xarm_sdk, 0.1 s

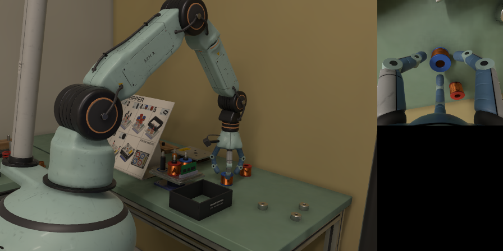R 510 -13 46, 1 0 -100, 76 65 1, 58, tips 0 -37 147, 32 18 147, -32 18 147. Base. Camera -478 -728 472, 72 66 -22, 68 -73 5
arm.set_servo_cartesian([510.5, -12.9, 46.3, 179.6, 0.2, 130.4])
arm.set_gripper_position(345)
arm.move_thumb(0.0, -36.8, 146.6)
arm.move_index(32.2, 18.1, 147.1)
arm.move_middle(-31.9, 18.2, 146.9)
base.move(0.0, 0.0, 0.0)

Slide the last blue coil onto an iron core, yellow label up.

arm.set_servo_cartesian([510.5, -12.9, 38.3, 179.6, 0.3, 130.4])
arm.move_thumb(0.0, -36.5, 146.7)
arm.move_index(32.2, 18.1, 147.0)
arm.move_middle(-32.0, 18.2, 146.8)
base.move(0.0, 0.2, 0.0)
